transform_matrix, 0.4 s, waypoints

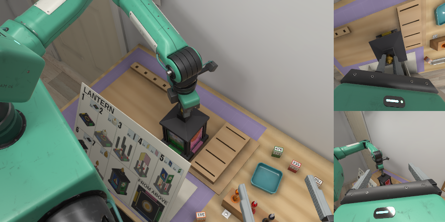R 393 -330 472, 47 88 -7, 88 -47 1, 110. L 461 37 207, 0 1 -100, -22 -97 -1, 21. Camera 145 -396 1035, 28 47 -84, 82 -57 -5
right matrix: 0.023 0.882 0.470 0.393 0.067 -0.471 0.880 -0.330 0.997 0.011 -0.070 0.472; gripper: 0.110
left matrix: 0.975 -0.224 0.004 0.461 -0.224 -0.975 0.005 0.037 0.003 -0.006 -1.000 0.207; gripper: 0.021

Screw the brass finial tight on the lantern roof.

right matrix: 0.022 0.882 0.470 0.394 0.068 -0.471 0.880 -0.330 0.997 0.012 -0.070 0.472
left matrix: 0.418 -0.909 -0.006 0.461 -0.909 -0.418 0.001 0.037 -0.003 0.005 -1.000 0.206; gripper: 0.016
